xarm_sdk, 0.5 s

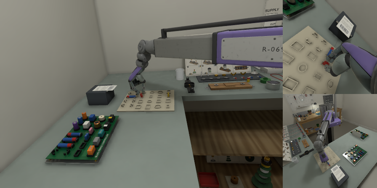R 731 -354 44, -28 -6 -96, 94 19 -28, 14, tips 15 33 122, 24 63 123, 6 62 122, -9 32 79, -18 32 70. Base. Camera 380 432 376, 37 -85 -38, -93 -36 -10
arm.set_servo_cartesian([730.7, -354.3, 43.6, -163.7, 0.1, 101.2])
arm.set_gripper_position(132)
arm.move_thumb(15.3, 33.0, 122.0)
arm.move_index(23.5, 62.6, 122.7)
arm.move_middle(6.1, 62.2, 122.4)
arm.move_ring(-8.5, 31.6, 78.6)
arm.move_little(-17.9, 32.2, 70.3)
base.move(0.0, 0.0, 0.0)

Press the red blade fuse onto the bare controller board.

arm.set_servo_cartesian([731.1, -354.5, 28.9, -163.8, 0.2, 101.2])
arm.set_gripper_position(23)
arm.move_thumb(15.4, 40.2, 122.0)
arm.move_index(23.6, 58.6, 122.1)
arm.move_middle(6.1, 54.6, 122.5)
arm.move_ring(-8.5, 31.5, 78.4)
arm.move_little(-17.6, 32.5, 70.9)
base.move(-0.2, 0.0, 0.0)
